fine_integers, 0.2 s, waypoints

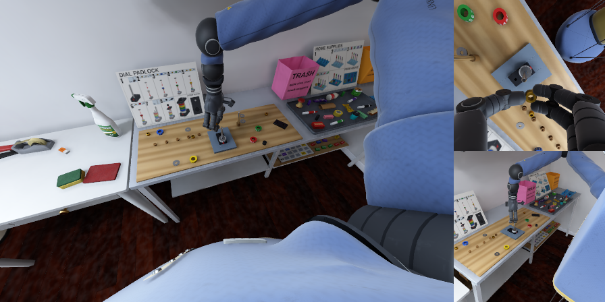R 668 -83 136, 0 1 -100, -82 58 1, 9, tips 0 -17 158, 15 15 160, -15 13 160. Base. Camera 129 -21 638, 60 -13 -79, -21 -98 0
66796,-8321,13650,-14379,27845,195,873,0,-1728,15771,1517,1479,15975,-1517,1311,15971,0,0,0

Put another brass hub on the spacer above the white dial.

66655,-9901,14452,-14405,27916,143,0,0,-1587,15743,1517,1271,15885,-1517,1163,15900,1,-2,-6
